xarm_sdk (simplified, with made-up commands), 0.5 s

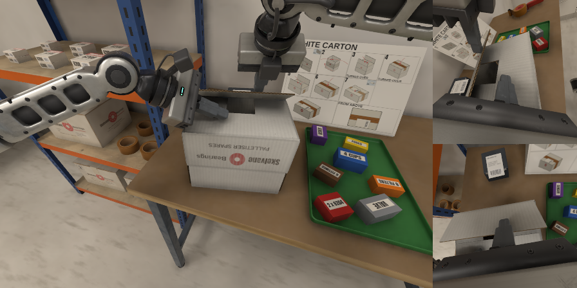R 541 -15 245, 49 6 -87, 11 -99 0, 0. L 473 61 205, 36 -78 -52, -82 1 -57, 0. Base. Head 10 41. Camera 122 14 426, 74 13 -66, 17 -99 0
right.set_servo_cartesian([541.2, -15.2, 244.9, -179.9, -29.8, 6.4])
right.set_gripper_position(0)
left.set_servo_cartesian([472.7, 61.4, 205.0, -132.2, -39.4, -125.4])
left.set_gripper_position(0)
base.move(0.0, 0.0, 0.0)
head.move(9.6, 41.4)

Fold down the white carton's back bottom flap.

right.set_servo_cartesian([532.8, -16.6, 223.8, -180.1, -15.4, 6.3])
left.set_servo_cartesian([468.7, 64.7, 221.5, -132.7, -39.4, -124.7])
base.move(-0.1, 0.0, 0.0)
